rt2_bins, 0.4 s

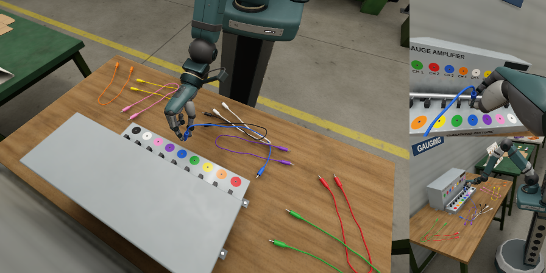R 654 -32 979, 44 32 -84, 80 -57 20, 2, tips 15 35 124, 16 59 126, 7 44 65. Camera 929 135 1447, -51 -20 -83, -35 94 -1

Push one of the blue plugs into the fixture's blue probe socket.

0 130 113 109 167 130 94 255 128 128 128 128 128 128 128 128 128
